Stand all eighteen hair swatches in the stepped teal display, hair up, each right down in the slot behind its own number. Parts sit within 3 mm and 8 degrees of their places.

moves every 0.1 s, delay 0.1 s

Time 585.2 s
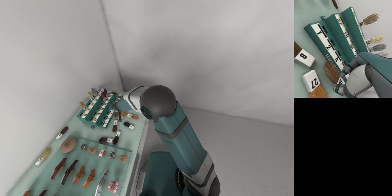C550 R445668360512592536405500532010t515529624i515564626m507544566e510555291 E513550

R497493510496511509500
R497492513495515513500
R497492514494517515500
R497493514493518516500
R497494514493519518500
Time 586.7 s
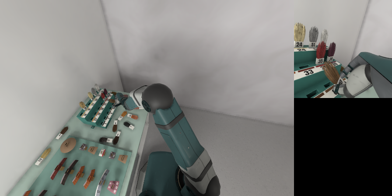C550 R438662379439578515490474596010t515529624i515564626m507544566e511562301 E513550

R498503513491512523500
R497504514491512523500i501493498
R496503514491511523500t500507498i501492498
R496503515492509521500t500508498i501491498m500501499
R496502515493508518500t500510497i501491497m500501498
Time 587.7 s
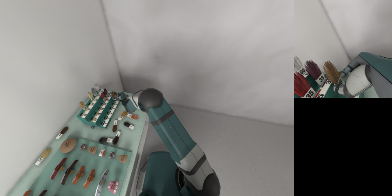C550 R434663390410538522524500597010t515529624i515564626m507544566e507575309 E513550

hold
R501502501
R501504502
R500506502
R500508501
R500508501
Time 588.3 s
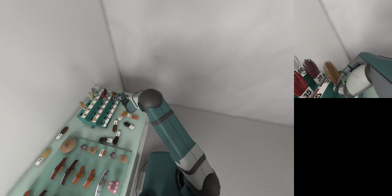C550 R434665391410538522524500597010t515529624i515564626m507544566e506577310 E513550

R501506501
R501503500
R500501500500500500500
R500500500
hold
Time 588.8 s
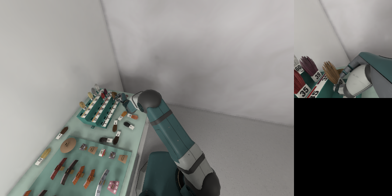C550 R434667391410538522524500597010t515529624i515564626m507544566e506578311 E513550

hold
R500502500
R500505500
R500506500
R501505500t500504499i500496499m500500501
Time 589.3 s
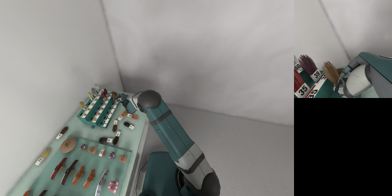C550 R434669391410538522524500597010t515529624i515564626m507544566e505579311 E513550

R501503499t500501500i500499500m500500501
Rt500499500i500501500m500500499
Rt500497500i500503500m500500499
Rt500495500i500505500
Rt500495500i500506500m500499503
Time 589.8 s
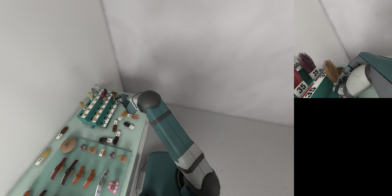C550 R434670391410538522524500597015t516526625i515567626m507544566e505580311 E513550

Rt500498500i500503500m499500506
Rm499500506
R501499500m500501505
R507498499500501500500m500500502
R514496497m500500502
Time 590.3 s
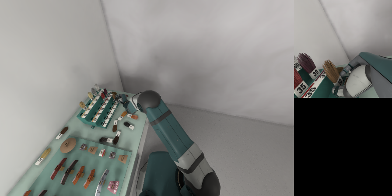C550 R435669391410538523524500597018t516524625i515571626m506543573e506579311 E513550

R516495496500502500500
R515496495
R509497497
hold
R501500500
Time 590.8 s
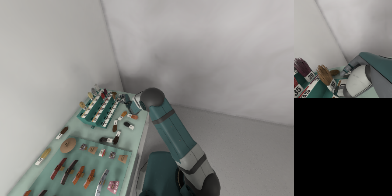C550 R441668389411538524526500596018t516524625i515571626m506543574e508575311 E513550

hold
B501500500
B509500500
B523500500
R500501502500500501500 B539500500
B549500499
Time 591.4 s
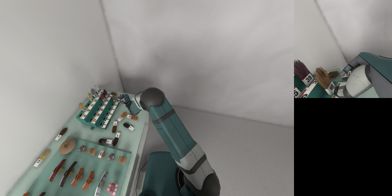C550 R441667389411538525527500596018t516524625i515571626m506543574e509576314 E513550

R500501501500500500500 B554500499
B552500499
B545500500
B532500500
B516500500
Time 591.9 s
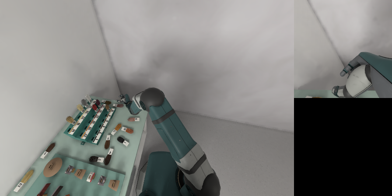C550 R441668389411537525527500596018t516524625i515571626m506543574e508576312 E513550

hold
hold
hold
hold
hold
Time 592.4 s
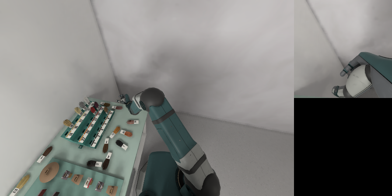C550 R441668389411537525527500596018t516524625i515571626m506543574e508576311 E513550

R494499498502497494500t500499500i500501500
R488499497505494487500t500487500i500513500
R485498497507492483500t500475500i500524500
R485497497507490480500t500470499i500531498
R484497497508489478500t500478499
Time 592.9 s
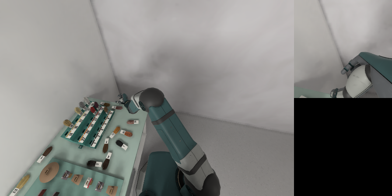C550 R436668388417553520516488598045t515506625i515589627m506543574e507573309 E513550

R485498497509488477500t500487498
R485498497509487477500i500503499
R485497496509486478500
R485498496509486478500
R486499497508485479500
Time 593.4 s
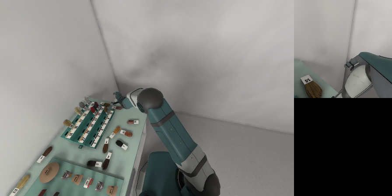C550 R429668386442581514484472595071t515488623i515605624m506543574e505572306 E513550

R486499497508485479500
R486499496509484479500
R486500496509483480500
R486500496508483480500
R486499495508482481500
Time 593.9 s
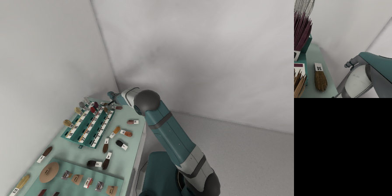C550 R423668385473595515446472579071t515488623i515606624m506543574e502573304 E513550

R486500495508482481500
R485501496508481482500
R484501495508481483500
R485501494508481484500
R485501495507482485500
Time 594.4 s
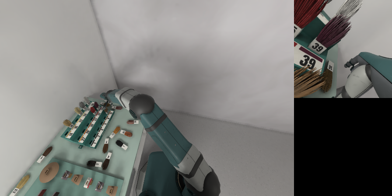C550 R416669383500597525415487551071t515488623i515606624m506543574e497579304 E513550

R485501495506484487500
R487501495505487490500
R493500497503492494500
hold
hold
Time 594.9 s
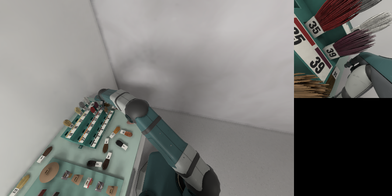C550 R411669381511593535404501529071t515488623i515606624m506543574e494584303 E513550

hold
R499504499
R499508499499501501500
R499510499
R500511499
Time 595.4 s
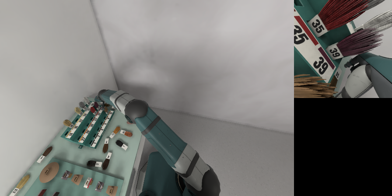C550 R410672381510594534405500530071t515488623i515606624m506543574e493585304 E513550

R500511499
R500510500t500509501i500496501
R500505500
Rt500508501i500495501
Rt500502500i500496501
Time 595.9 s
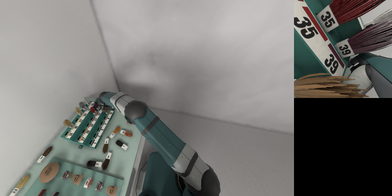C550 R410676381510594534405500530063t516495624i515603624m506543574e492588304 E513550

R500499500t500503501i500494502m500500499
R500494500m500500498
R502489499m500500497
R509488496500501500500i500496501
R518489493
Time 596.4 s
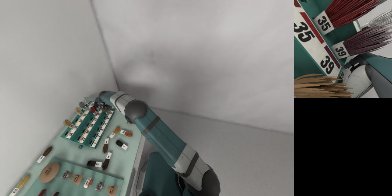C550 R412673380510594534405500530063t516494624i515601625m506543571e494584303 E513550

R531493488500502500500
R541497484500503500500
R546499481500503500500
R547500481499503499500
R547500482499503499500
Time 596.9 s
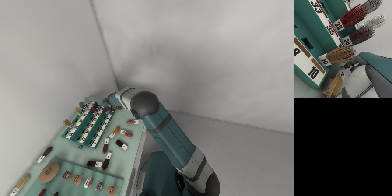C550 R433671371512594533406499534063t516494624i515601625m506543571e504565298 E513550

R548500482499504499500
R548500482500504500500
R547500482500504500500
R548501483499505499500
R545502484499504499500
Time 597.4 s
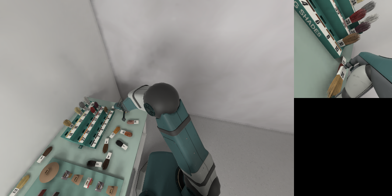C550 R458671360514594532409499541063t516494624i515601625m506543571e515552292 E513550

R529507490500503499500
R511512497499502500500
R503512502496505501500
R501508503492510503500
R501503502490515506500
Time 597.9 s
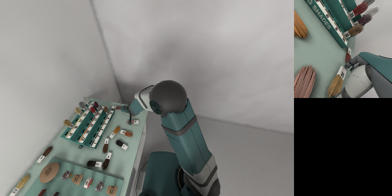C550 R465676358515596525414500550063t516494624i515601625m506543571e517552293 E513550

R501500503489518508500
R501500503489519509500
R501500502490519509500
R502500502490519510500
R503500502491520510500
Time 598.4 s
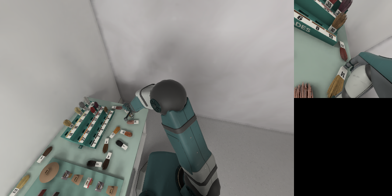C550 R466676358502600502436500577063t515494624i515601625m506543571e518553295 E513550

R503500502492520511500
R503500501493519512500
R503501501494519513500
R503501500495519513500
R503501500495518513500
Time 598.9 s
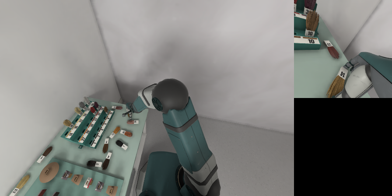C550 R466676358478597493468500595063t515494624i515601625m506543571e519553296 E513550

R503501500496516513500
R503501500498514512500
R503501500499511510500t500503501i499498501m500500499
R502501500499506506500t500501500i500499500m500500499
Rt500499500i500501500m500500501
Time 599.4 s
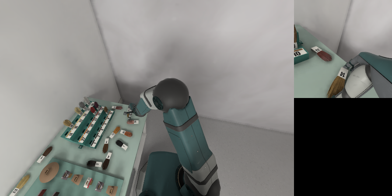C550 R466676358458591496490500600063t516494624i515600625m506543570e519553296 E513550

Rt500497500i501504499m500500501
R500501500500500500500t500496499i500506498
Rt500495499i500505498m500500501
Rm500500502
Rm500500502
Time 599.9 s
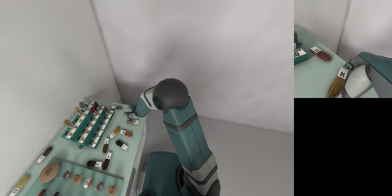C550 R466676358458591496491500600071t515487623i516602625m506543573e519553297 E513550

Ri500503499m500500502
Rt500501500
hold
hold
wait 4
R500498500
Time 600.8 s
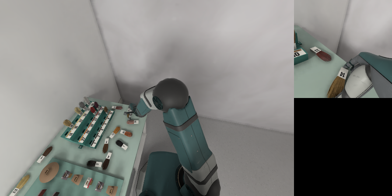C550 R466676358458591496491500600071t515488623i516604624m506543574e519553297 E513550

R500493500
R500488500
R500485500
R500485500
R500491500
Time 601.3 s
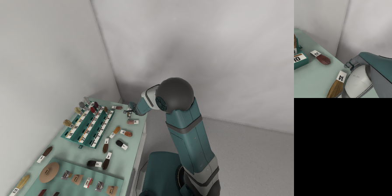C550 R466670358458591496491500600071t515488623i516604624m506543574e522550293 E513550

hold
hold
hold
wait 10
B505500500
B515500500
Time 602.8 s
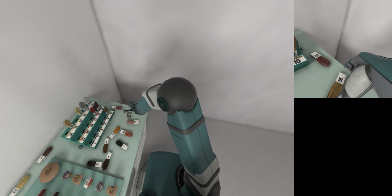C550 R466669359458591496491500600071t515488623i516604624m506543574e522549293 E513550

B528500500
B539500500
B548500500
B556500500
B561500499
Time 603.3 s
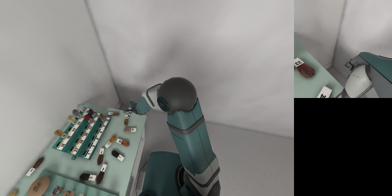C550 R467669359458591496491500600071t515488623i516604624m506543574e522549293 E513550

B564500499
B565500499
B564500500
B559500500
B553500500
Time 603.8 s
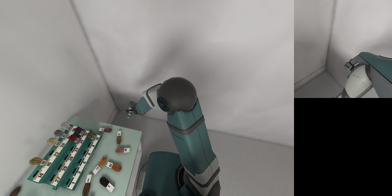C550 R466670358458591496491500600071t515488623i516604624m506543574e522549292 E513550

B545500500
B536500500
B524500500
B512500500
hold
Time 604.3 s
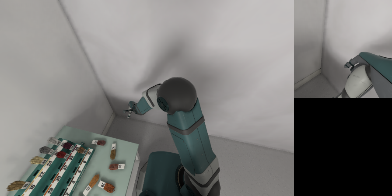C550 R466670358458591496491500600071t515488623i516604624m506543574e522549292 E513550

hold
hold
hold
hold
E505501
E523503
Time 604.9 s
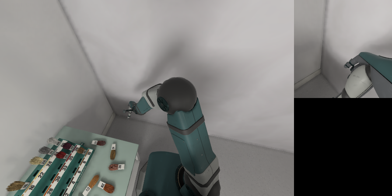C550 R466669358458591496491500600071t515488623i516604624m506543574e522549293 E513550

E552505
E585508
E614511
E636513
E649514
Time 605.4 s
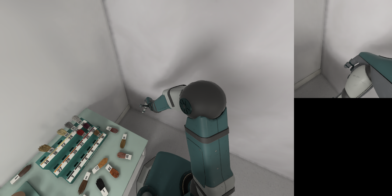C552 R516669363459591512528500596071t515488623i516604624m506543574e543549282 E535552

E653514
E645514
E628512
E601510
E567506
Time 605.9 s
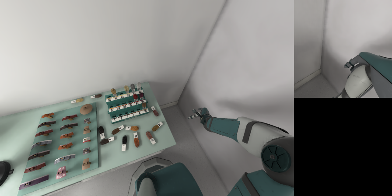C556 R604667317479591537587500549071t515488623i516604624m506543574e567547240 E579556

hold
hold
hold
hold
hold
